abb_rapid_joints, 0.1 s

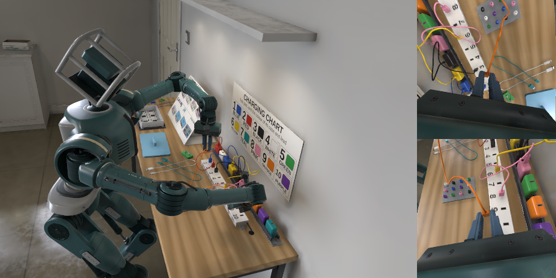R joints 86 22 -100 50 -43 80 -95, 551 -80 84, -30 60 -74, 90 43 -1, 16. L joints 107 47 -99 109 -79 86 -43, 436 175 179, 4 -5 -100, -97 25 -5, 11. Torso joints 307. Base. Camera 440 -1056 910, 0 87 -49, 100 4 6
T_ROB_R: MoveAbsJ [85.9,22.0,-100.3,50.4,-42.7,80.1,-95.4], vmax, fine, tool0;
T_ROB_R: g_MoveTo 15.7;
T_ROB_L: MoveAbsJ [106.7,46.6,-98.6,109.2,-78.6,86.0,-42.8], vmax, fine, tool0;
T_ROB_L: g_MoveTo 11.1;
Set_torso [306.6];
Set_base [0.0,0.0,0.0];

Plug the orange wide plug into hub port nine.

T_ROB_R: MoveAbsJ [83.4,22.5,-99.5,50.6,-42.1,75.7,-94.0], vmax, fine, tool0;
T_ROB_R: g_MoveTo 0.2;
T_ROB_L: g_MoveTo 0.0;
Set_base [0.1,-0.2,0.0];
